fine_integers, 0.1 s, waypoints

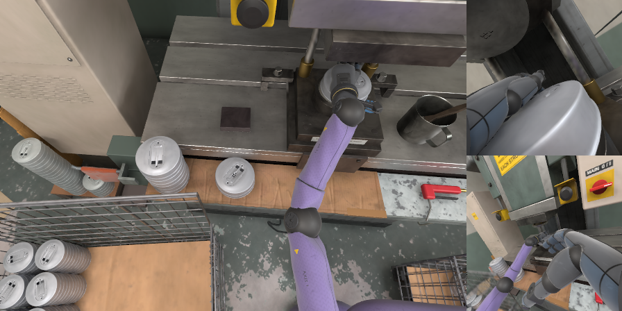R 417 -73 459, -3 86 -50, 99 9 10, 83, tips 17 -11 104, 26 92 107, 7 92 107. L 879 196 265, 62 -15 -77, -79 -11 -61, 0, tips 51 -85 66, 26 -76 101, 7 -76 101. Camera 297 463 854, 45 5 -89, 9 -100 -1
41694,-7275,45890,-14720,-17151,-9532,8260,1666,-1083,10422,2632,9175,10657,718,9175,10657,87927,19576,26497,-19534,18350,-8320,0,5059,-8494,6642,2632,-7576,10111,718,-7574,10110

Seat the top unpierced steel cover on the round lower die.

41687,-7239,45889,-14714,-17164,-9535,8260,1666,-1081,10422,2632,9174,10657,718,9174,10657,89977,19820,23290,-19516,18310,-8349,0,5054,-8494,6650,2632,-6780,9878,718,-6776,9879
